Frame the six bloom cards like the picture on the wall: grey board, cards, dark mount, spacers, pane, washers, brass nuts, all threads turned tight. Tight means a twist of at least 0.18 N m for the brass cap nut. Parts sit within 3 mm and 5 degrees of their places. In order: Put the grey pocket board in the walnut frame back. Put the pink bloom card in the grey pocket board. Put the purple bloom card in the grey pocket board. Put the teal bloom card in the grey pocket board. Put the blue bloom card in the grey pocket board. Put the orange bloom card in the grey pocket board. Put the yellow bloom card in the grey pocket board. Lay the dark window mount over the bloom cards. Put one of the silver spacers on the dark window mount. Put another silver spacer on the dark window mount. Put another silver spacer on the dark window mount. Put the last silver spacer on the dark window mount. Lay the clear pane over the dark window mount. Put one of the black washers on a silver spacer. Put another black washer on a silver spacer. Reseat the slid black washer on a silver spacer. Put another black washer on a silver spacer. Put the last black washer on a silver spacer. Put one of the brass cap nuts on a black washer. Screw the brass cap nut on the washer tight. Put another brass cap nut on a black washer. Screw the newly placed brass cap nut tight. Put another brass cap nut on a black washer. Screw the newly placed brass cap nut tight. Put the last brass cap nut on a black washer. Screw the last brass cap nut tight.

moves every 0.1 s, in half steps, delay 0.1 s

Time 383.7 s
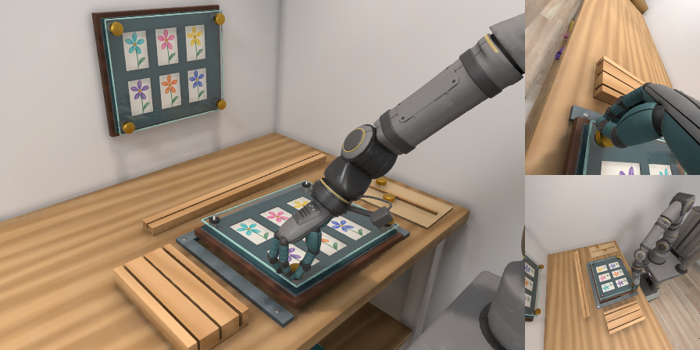C527 R515610384500600499403500475000t523538600i519547604m505552605e594511370

Rt490492503m500496499
Rt490493503
Ri500498500m500496499
R502498508
Rt493494503i500499500
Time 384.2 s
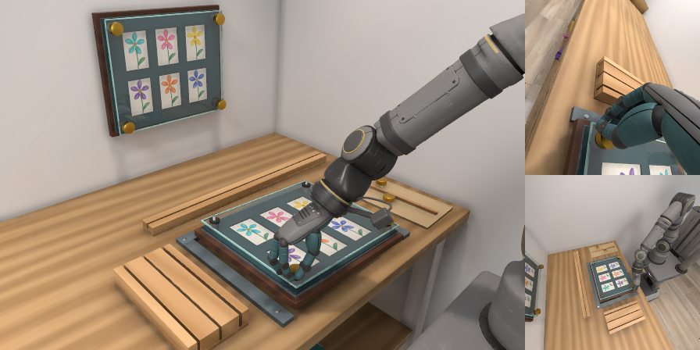C527 R515610383500600500403499475000t522537601i520547605m505551605e594511369

Rt492489503i500504500m500502499
Rt491482503i501512500m500509500
Rt491478503i501515500m500512500
Rt492482501i500513500m500510500
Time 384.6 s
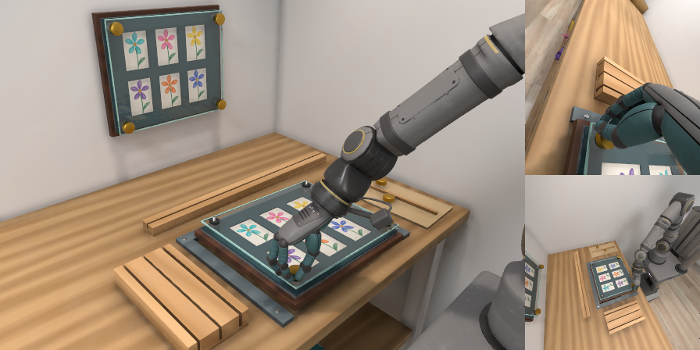C527 R515610384499600500403499475015t517527604i520553605m505556605e594511370

Rt497492500
Rt499497500
hold
hold
